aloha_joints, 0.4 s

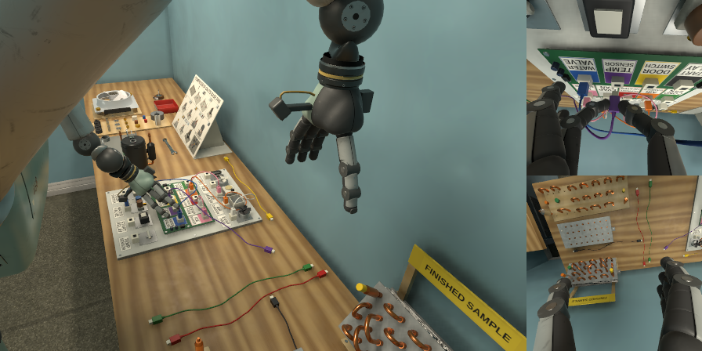R joints 141 20 -127 94 -72 46 65, 540 -147 522, 0 0 -100, 0 100 0, 126, tips 0 -75 145, 23 74 147, 0 74 147, -23 74 147. L joints 72 92 -145 112 26 -19 -10, 359 492 85, 66 1 -75, -2 100 0, 9, tips 0 14 144, 23 -77 145, 0 -13 146, -23 -77 145. Torso joints 927. Base. Camera 262 -539 807, 34 78 -53, 92 -38 5
[1.257, 1.600, -2.536, 1.953, 0.457, -0.335, -0.169, 0.07, 0.000, 0.014, 0.144, 0.023, -0.077, 0.145, 0.000, -0.013, 0.146, -0.023, -0.077, 0.145, 2.456, 0.349, -2.222, 1.634, -1.251, 0.796, 1.138, 1.00, 0.000, -0.075, 0.145, 0.023, 0.074, 0.147, 0.000, 0.074, 0.147, -0.023, 0.074, 0.147, 0.927, 0.000, 0.000, 0.000]

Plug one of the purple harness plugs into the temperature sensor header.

[1.273, 1.604, -2.514, 1.948, 0.377, -0.333, -0.139, 0.00, 0.000, -0.006, 0.134, 0.023, -0.077, 0.145, 0.000, 0.019, 0.128, -0.023, -0.077, 0.146, 2.456, 0.349, -2.223, 1.634, -1.251, 0.796, 1.138, 1.00, 0.000, -0.075, 0.145, 0.023, 0.074, 0.147, 0.000, 0.074, 0.147, -0.023, 0.074, 0.147, 0.927, 0.000, 0.000, 0.000]
